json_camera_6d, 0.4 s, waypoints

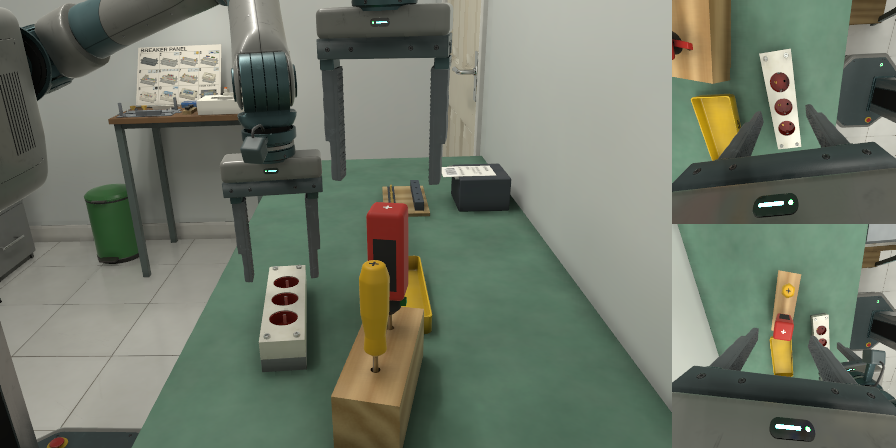R 54 -59 606, 4 93 37, -96 -6 26, 94. L -77 64 789, 5 93 37, -100 6 -3, 80. Base. Camera 443, -4 -93 -37
{"right": {"position": [0.054, -0.059, 0.606], "rotation": [-0.262, 0.370, -0.891, -0.964, -0.061, 0.259], "gripper": 0.094}, "left": {"position": [-0.077, 0.064, 0.789], "rotation": [0.051, 0.370, -0.927, -0.998, 0.062, -0.029], "gripper": 0.080}, "base": [0.000, 0.000, 0.000]}

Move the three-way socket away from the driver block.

{"right": {"position": [0.055, -0.059, 0.606], "rotation": [-0.262, 0.369, -0.891, -0.964, -0.061, 0.258], "gripper": 0.094}, "left": {"position": [-0.074, 0.123, 0.812], "rotation": [0.051, 0.371, -0.927, -0.998, 0.062, -0.030], "gripper": 0.080}, "base": [0.000, 0.000, 0.000]}
